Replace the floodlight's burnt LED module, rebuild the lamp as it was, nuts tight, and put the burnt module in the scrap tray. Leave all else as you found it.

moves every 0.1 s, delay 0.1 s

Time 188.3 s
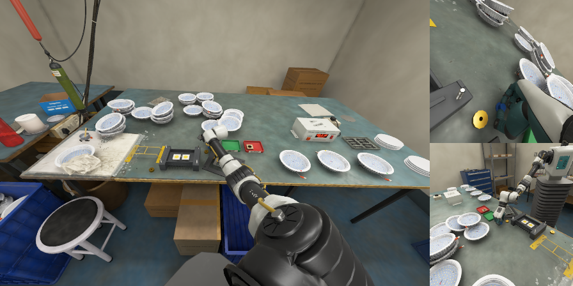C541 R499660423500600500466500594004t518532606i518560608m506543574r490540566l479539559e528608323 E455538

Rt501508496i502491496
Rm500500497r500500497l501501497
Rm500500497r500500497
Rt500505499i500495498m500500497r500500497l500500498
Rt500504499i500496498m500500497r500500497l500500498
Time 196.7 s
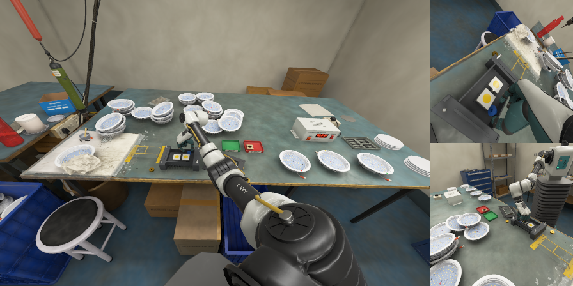C541 R467644400515598512402516492021t515521624i515572625m506543574r490540566l478539560e512601326 E455538

R500504498
R500504499
R500504498
R500503499
R500503498
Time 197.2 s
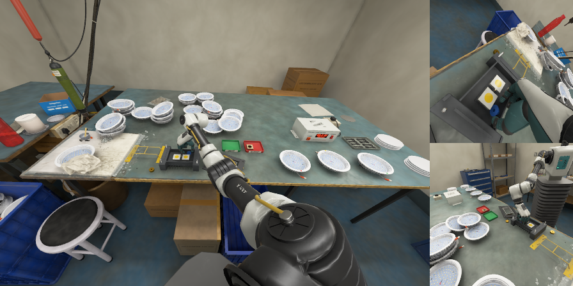C541 R467648400515598512402516492021t515521624i515572625m506543574r490540566l478539560e511602325 E455538

R500502498
R499501498
R498500498500501502500
R497499498500503503500
R498499497500504503500
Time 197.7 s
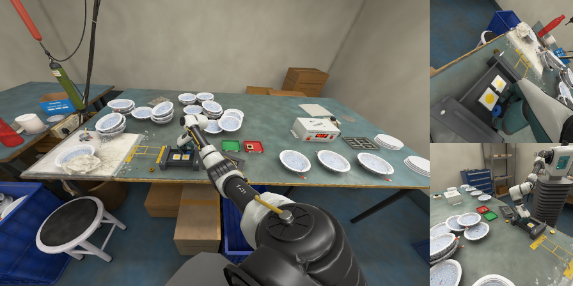C541 R466649400512599511401513494021t515521624i515572625m506543574r490540566l478539560e512603325 E455538

R497498497500503502500
R497498497500503503500
R496497498500504504500t500501500
R497498498500504504500
R498499498500503503500
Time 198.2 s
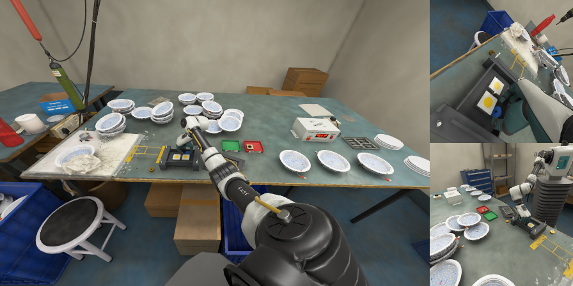C541 R464649399508599510400508500021t515521625i515572625m506543574r490540566l478539560e514605324 E455538

hold
hold
hold
R501498499500504500500
R501498498500508500500
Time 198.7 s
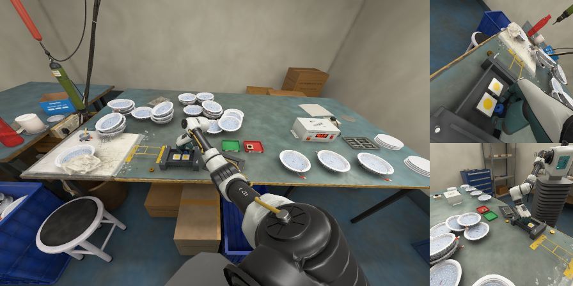C541 R464649399507599510400507504021t515522625i515572625m506543574r490540566l478539560e515606323 E455538

R501498498500510500500
R500498498500509500500
R500498498500506500500
R500499498
hold
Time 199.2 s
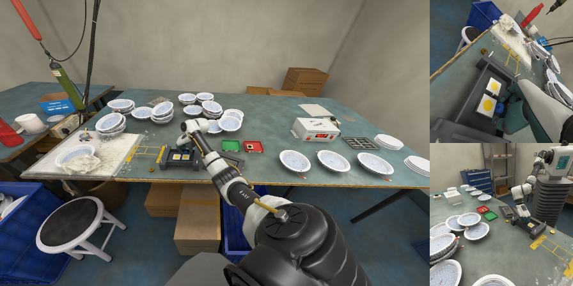C541 R465649399508599509401507515021t515522625i515572625m506543574r490540566l478539560e516608321 E455538

Rt500505500i500495500
hold
Rt500505500i500494500
Rt500505500i500494500
Rt500505500i500494500
Rt500505500i501494500
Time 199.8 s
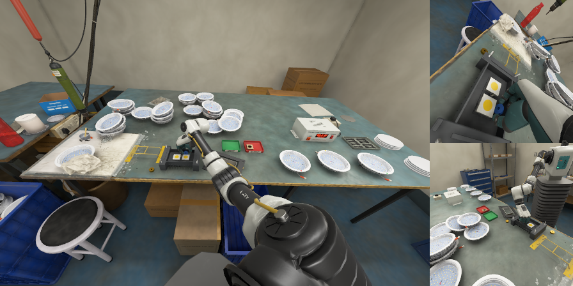C541 R465649399508599509401507515011t515528625i515565626m506543574r490540566l478539560e516608321 E455538

Rt501503499i501495499
Rt501507498i502491497m500500497r500500497l501501498
Rt501508497
Rt501511497i501490497m500500497r500500497l501501497
Rm500500497r500500497
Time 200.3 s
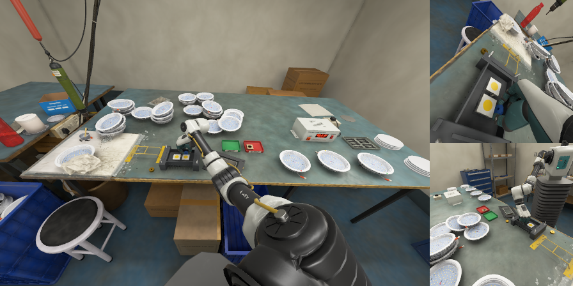C541 R465649399508599509401507515010t515529624i516563625m506543571r490540563l479540557e516608321 E455538

Rm500500497r500500497l500500498
Rm500500497r500500497l500500498
hold
R500497499m500500497r500501497l500501498
R500496499
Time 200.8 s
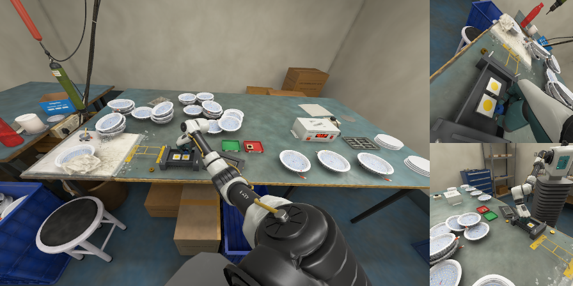C541 R465649399508599509401507515010t515529624i515563625m507544567r490540559l479540554e516608321 E455538

R500493499
R500491498m500500497r500501498l500501498
R500488498
R501486498
R501484499m500501499r499501499l500500499
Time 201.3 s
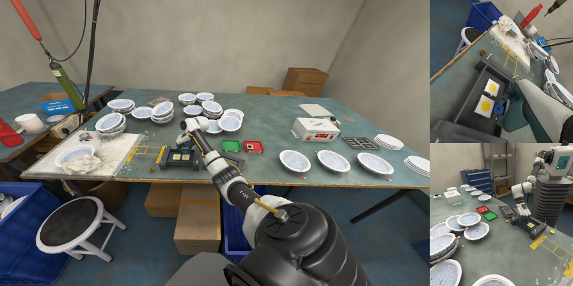C541 R465644399508599509401507515010t515529624i515563625m507544563r490542557l478542552e516608322 E455538

R500482499
R499483499
R500485499
R500489498
R500492498
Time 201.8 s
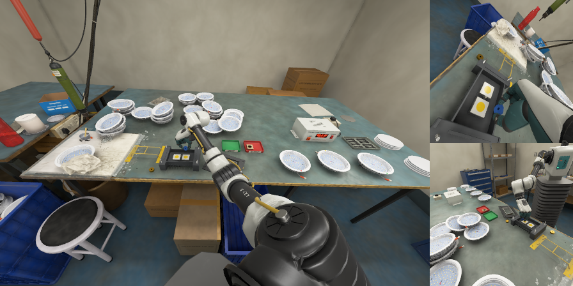C541 R465638399508599509401507515010t515529624i515563625m507545563r489542556l478542551e517606323 E455538

hold
hold
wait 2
R505497502501504500500
R511495506501509500500
R517493510501515500500
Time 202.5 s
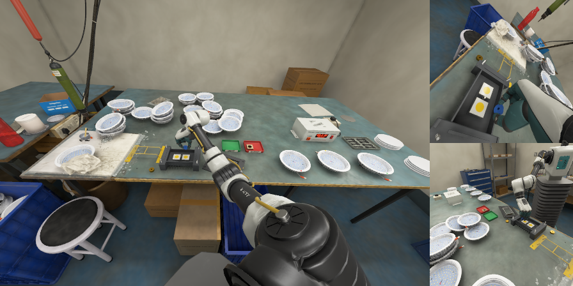C541 R467637400509599509402507520010t515529624i515563625m507545563r489542556l478542551e518607323 E455538

R520492512501517500500
R522492514501519501500
R522492514501519501500
R522492514501519500500
R521493512502519500500
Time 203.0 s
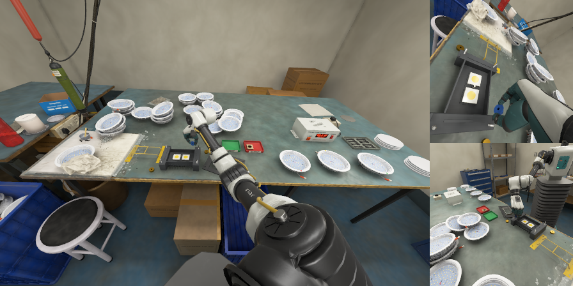C541 R476635407510599507412506547010t515529624i515563625m507545563r489542556l478542551e525607324 E455538

R520494512502519500500
R518496511501519501500
R517497511501519501500
R517498510501519500500
R515499508501519500500
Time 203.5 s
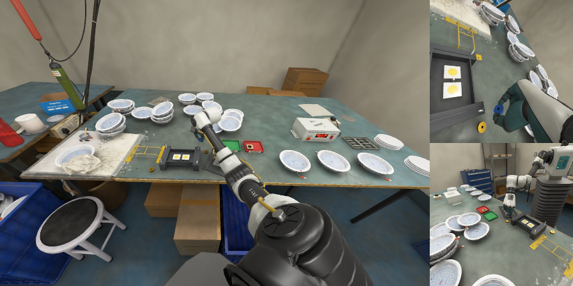C541 R486633413511599505433504574010t515529624i515563625m507545563r489542556l478542551e528607324 E455538

R514500508501519500500
R512501507502519500500
R513502507502518500500
R514506508501515500500
R517512510501511500500
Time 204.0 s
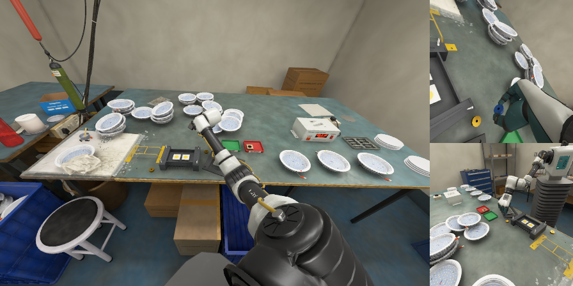C541 R493635417512599503460502592010t515529624i515563625m507545563r489542556l478542551e527608323 E455538

R519525512501506500500
R519537511500502500500
R514539507
R506532503
R501522499
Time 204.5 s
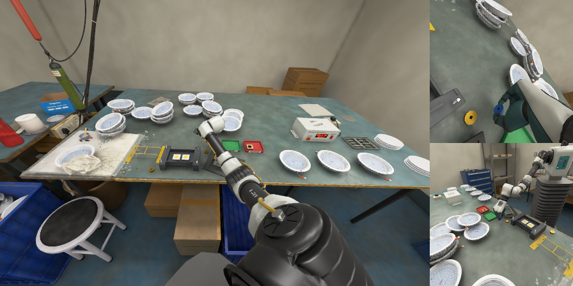C541 R501650423512599502467502594010t515529624i515563625m507545563r489542556l478542551e527608323 E455538

R500510499
R500502498
R500499498t500508498i501492498
Rt500503500i500497500
Rt500499500i500501500
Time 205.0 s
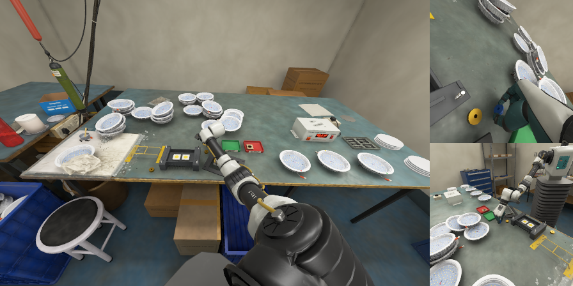C541 R501655423512599503467502594010t515529624i515563626m507545563r489542556l478542551e527609322 E455538

Rt500497500i500503500
Rt500495500i500505500
Rt500493500i500507500m500501503r500500503l501498502
Rt500497500i500505500m500498507r500499504l500499503
Rm500499509r500498507l501498506
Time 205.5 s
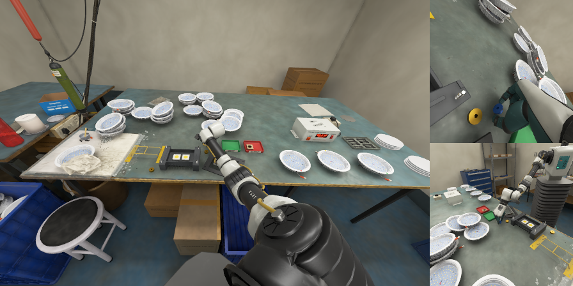C541 R501655423512599503467502594020t515523624i515570626m507545564r490542558l478541552e527609322 E455538

Rm499499507r500500504
Ri500499500m499500504r500500504l500500503
Rm500500502l500500502
Rm500500502r500500502
hold
Rr500499501l501500501
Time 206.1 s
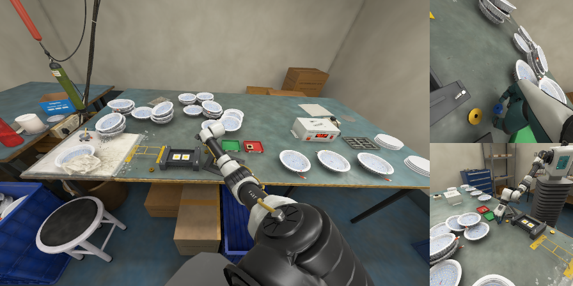C541 R501655423512599503467502594019t515523624i515571626m506543574r490541565l479539559e527609322 E455538

hold
Rr500499501
R500494499
R500488499
R500482499
R500480499498501499500
R506484495495501498500
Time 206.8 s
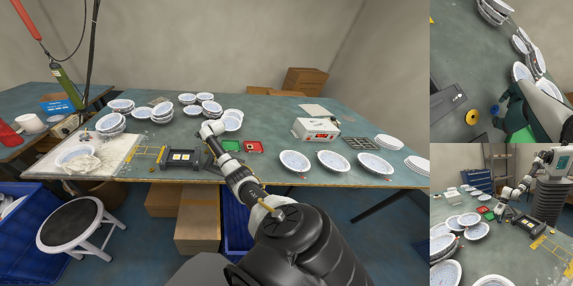C541 R501650423513599502467503594019t515523624i515571626m506543574r490540566l479539559e527608323 E455538

R516491487492501498500
R519499484493501498500
R511505489496501499500
R500505495
R494503497
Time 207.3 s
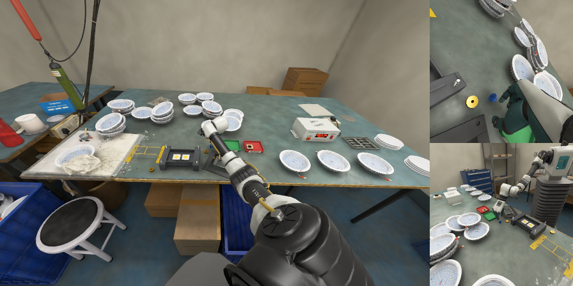C541 R506651418515599493469512594019t515523624i515571626m506543574r490540566l479539559e531608323 E455538

R491498497
R491496497
R490496496
R490497495
R490498495
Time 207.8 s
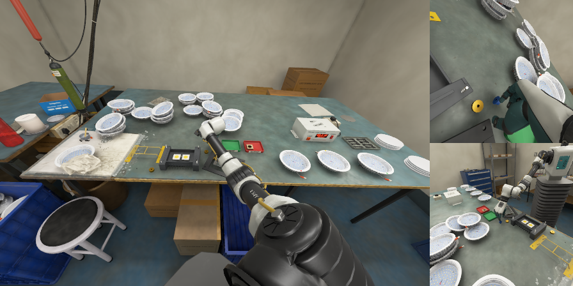C541 R501650417515599493469512594019t515523624i515571626m506543574r490540566l479539559e528609322 E455538

R490498496i500500499
R491498497
R492499497
R495496497
R498490498
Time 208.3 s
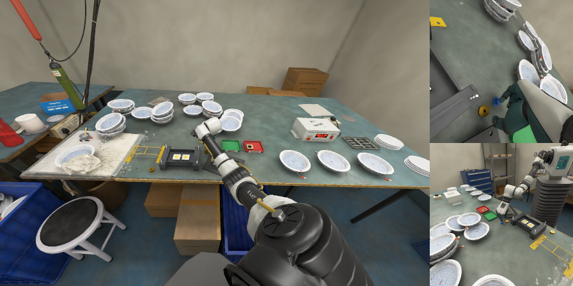C541 R497650416515599493469512594019t515523624i515571625m506543574r490540566l479539559e525609322 E455538

R500484498
R501481499
R501482499
R501488499
hold
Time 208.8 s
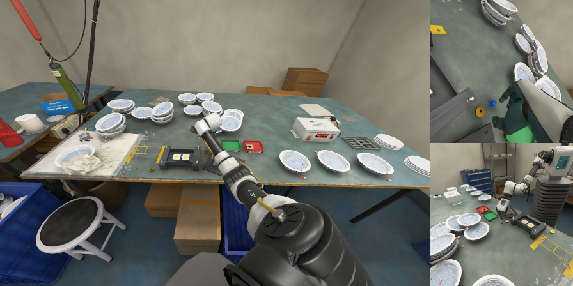C541 R498643416515599493469512594019t515523624i515571625m506543574r490540566l479539559e526608323 E455538

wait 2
Rt500499500i499502501
Rt500492501i499510502
Rt500479502i499522502
Rt500471499i500529498
Rt501473497i501524496
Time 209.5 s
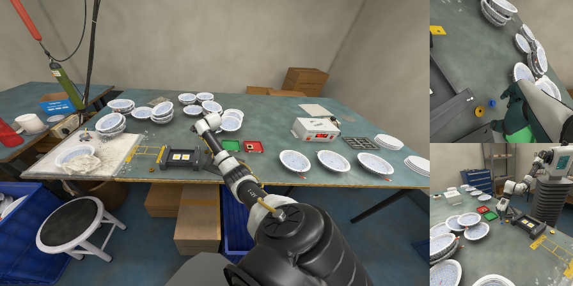C541 R498643416515599493469512594056t515499626i514597626m506543574r490540566l479539559e526608323 E455538

hold
hold
hold
Ri500502499
hold
R500497499
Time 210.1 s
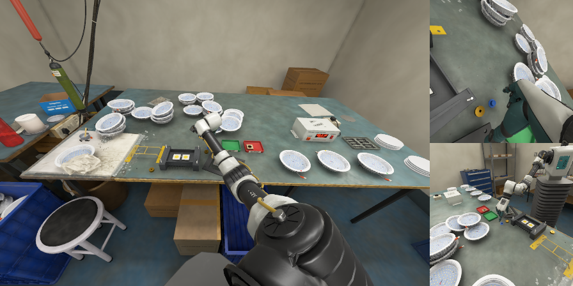C541 R498643416515599493469512594070t516488623i515602625m506543574r490540566l479539559e526608323 E455538

hold
hold
R500498499500499500500t500514501i500491500
R500499500500499501500t500517500i500489500
R501500501501498502500t500515498
R501500501501498502500t500510493i500490489
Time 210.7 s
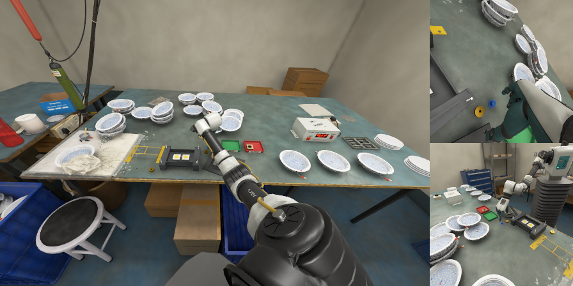C541 R498644417514599493468512594051t516502624i515592625m506543574r490540566l479539559e527607323 E455538

R501500502501498503500t500512485i501488482
R500500503501498503500t500510486i501489484
R501501503502497503500t501511489i501491491
R500501503502497504500t501514495i501490498
R501501503502497504500t501512498i501491500
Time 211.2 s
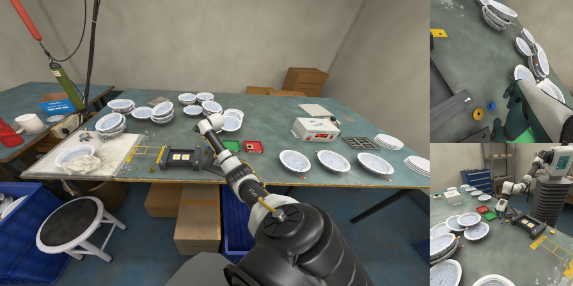C541 R498645419510599496463508593025t516518607i516575607m506543574r490540566l479539559e529607324 E455538

R501501503502497504500t500502499i500500499m500500499r500500499
R501501503502497504500t500497500i501496500m500501500r500500501
R500500503501497503500t500499501i500499500
R500500502501498503500t500497500i501495500m500500499r500500499l500500499
R500500501501498502500t500502500i500497500m500499500r501500500l500500501
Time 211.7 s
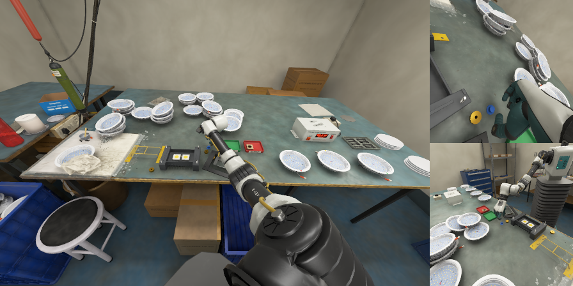C541 R498646421503600498458503591016t517524607i517567607m506544574r490540566l479539559e531606324 E455538

R501500501501498502500t500505499r501500500
R500499501t501505500m500500501r500500501l500500501
R500498500501499501500t501504500
R500498499t500500499i500498500m500501500r499500499l500500499
R500498499500499501500t500501500i500499500r499500500l501500500
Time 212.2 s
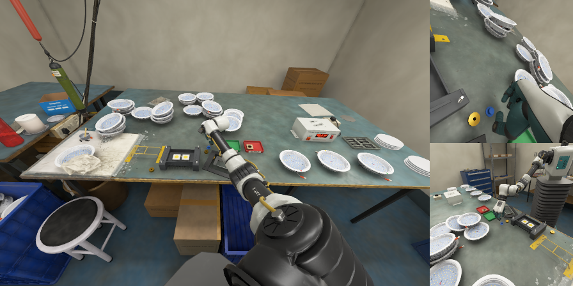C541 R498647422501600500456501590010t518529606i518565607m506543574r490540566l478539560e532606324 E455538

R500498499i501498499r500500499l501500499
R500498499t500500501i500500501r500500501l501500500
Rt500501500i500500501
R500498499t500501500i499501500
Rt500501500
Rt500499500
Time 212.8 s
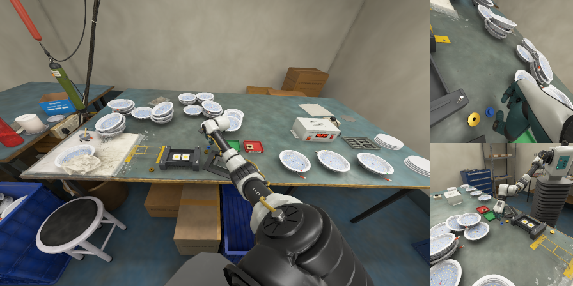C541 R498647422500600499455501589010t517529606i518565607m506544574r490540567l479539560e532606325 E455538

Rt500499500
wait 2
R500507498501500501500
R500516497
R500519497501501500500
R499514498
R499512498
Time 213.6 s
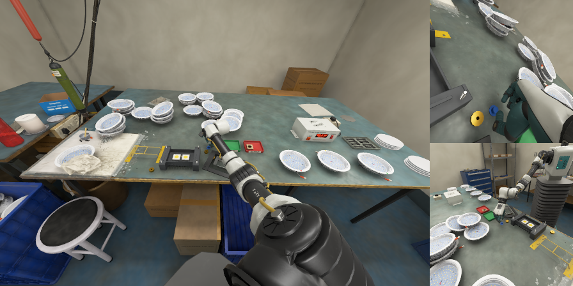C541 R497655422500600500456500590010t517529606i518565607m506544574r490540567l479539560e531608323 E455538

R500511498
R501511499
R500510499
R500505498
hold
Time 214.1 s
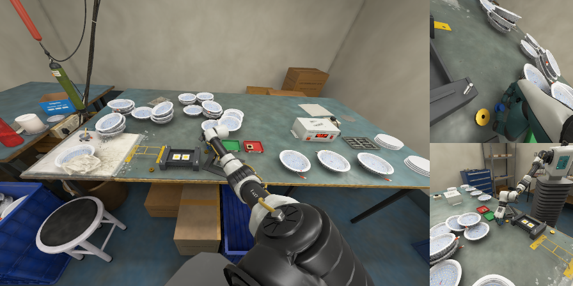C541 R497660422500600500456500590010t517529606i518565607m506544574r490540567l479539560e529608323 E455538

R500498498
Rt500505500i500495500
hold
hold
Rt500501500i500498500
Rt500500499i500497499r500500499
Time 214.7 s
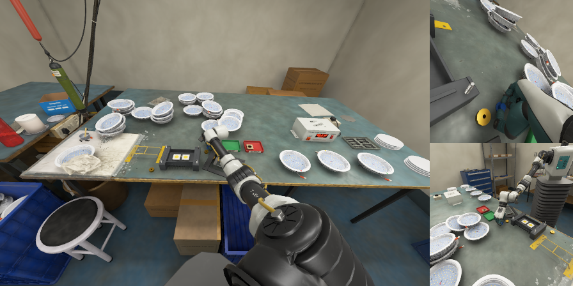C541 R497660422500600500456500590004t517533607i518561608m506544574r490540567l479539560e529608323 E455538

Rt501503497i501494497m500500497r500500497l500500497
Rt501506496i501493496
Rm500500497r500500497
Rt501508497i502492497m500500497r500500497l501500498
Rm500500497l501501498
